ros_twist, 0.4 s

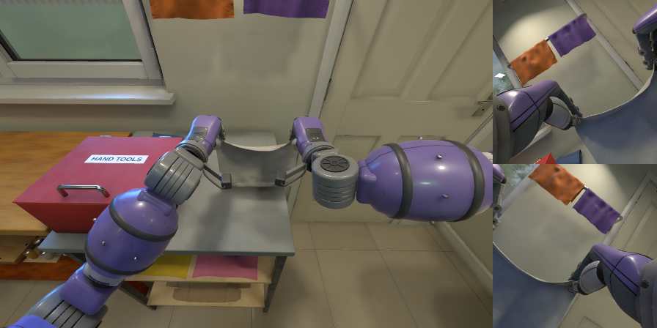R 581 -128 1056, 71 0 -71, 71 0 71, 0, tips 14 39 125, 20 50 125, 5 47 125, -12 47 122. L 582 73 1057, 70 -10 -71, -70 11 -71, 0, tips 15 -44 124, 22 -52 126, 3 -46 124, -13 -47 122. Base. Head 0 42. Camera 161 0 1345, 74 0 -67, 0 -100 0

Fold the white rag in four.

right_twist: {linear: {x: -0.082, y: 0.002, z: -0.090}, angular: {x: 0.00, y: 0.00, z: 0.00}}
right_gripper: {position: 0.000}
right_thumb: {thumb_x: 0.000, thumb_y: 0.000, thumb_z: 0.000}
right_index: {index_x: 0.000, index_y: 0.000, index_z: 0.000}
right_middle: {middle_x: 0.000, middle_y: 0.000, middle_z: 0.000}
right_ring: {ring_x: 0.000, ring_y: 0.000, ring_z: 0.000}
left_twist: {linear: {x: -0.083, y: 0.001, z: -0.094}, angular: {x: 0.00, y: 0.00, z: 0.00}}
left_gripper: {position: 0.000}
left_thumb: {thumb_x: 0.000, thumb_y: 0.000, thumb_z: 0.000}
left_index: {index_x: 0.000, index_y: 0.000, index_z: 0.000}
left_middle: {middle_x: 0.000, middle_y: 0.000, middle_z: 0.000}
left_ring: {ring_x: 0.000, ring_y: 0.000, ring_z: 0.000}
cmd_vel: {linear: {x: 0.000, y: 0.000}, angular: {z: 0.000}}
head: {pan: 0.00, tilt: 0.00}
